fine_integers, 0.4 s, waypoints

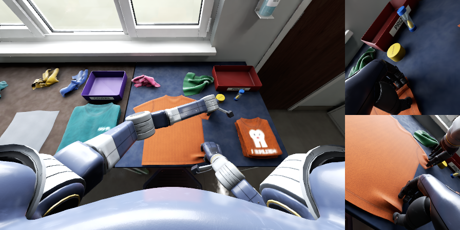R 238 -163 16, 0 0 -100, 100 6 0, 30, tips 14 22 125, 21 69 125, 4 66 125, -12 67 122, -28 71 110. L 496 -232 16, 0 0 -100, -85 52 0, 29, tips 15 -23 124, 21 -67 125, 4 -67 125, -12 -67 122, -28 -71 110. Base. Head 0 60. Camera 97 -1 666, 50 0 -87, 0 -100 0
23791,-16331,1584,21533,22860,20,3011,1441,2230,12452,2087,6858,12517,414,6623,12538,-1237,6659,12178,-2762,7124,10950,49569,-23190,1589,-15356,27373,1,2871,1486,-2326,12445,2084,-6733,12531,413,-6661,12501,-1239,-6697,12170,-2766,-7143,10952,0,0,0,11,10505

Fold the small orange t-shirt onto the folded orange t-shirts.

24300,-16337,1345,21516,22842,26,1681,1505,2979,12457,2088,6220,12519,415,5827,12545,-1237,5850,12180,-2771,6239,10952,49548,-23117,1307,-15356,27374,94,1561,1472,-3041,12454,2083,-5932,12531,415,-6020,12497,-1238,-5887,12172,-2775,-6251,10954,5,-7,0,14,10504
